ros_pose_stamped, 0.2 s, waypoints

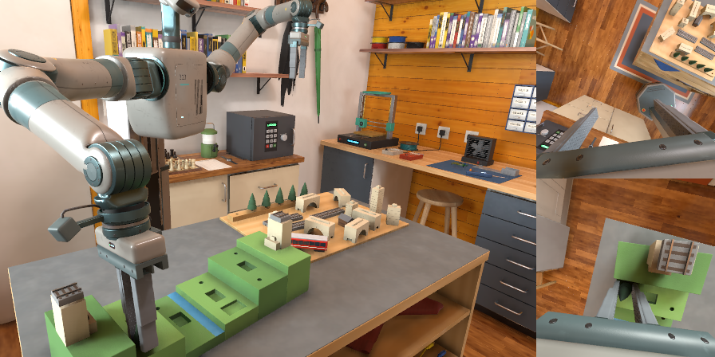R 509 -776 74, 14 -6 -99, -90 41 -15, 28. L 388 400 435, 0 0 -100, 0 -100 0, 128. Base. Camera 835 -1153 470, -32 90 -29, 94 35 4
right_pose: {position: {x: 0.5090, y: -0.7758, z: 0.0737}, orientation: {x: -0.539, y: 0.839, z: -0.064, w: 0.040}}
right_gripper: {position: 0.0280}
left_pose: {position: {x: 0.3881, y: 0.4005, z: 0.4349}, orientation: {x: 1.000, y: 0.000, z: 0.000, w: 0.001}}
left_gripper: {position: 0.1280}
base: {forward: 0.0000, left: 0.0000, turn_left: 0.000}

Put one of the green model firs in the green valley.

right_pose: {position: {x: 0.5086, y: -0.7760, z: 0.0691}, orientation: {x: -0.539, y: 0.839, z: -0.064, w: 0.041}}
right_gripper: {position: 0.0011}
left_pose: {position: {x: 0.3876, y: 0.4006, z: 0.4350}, orientation: {x: 1.000, y: 0.000, z: 0.000, w: 0.001}}
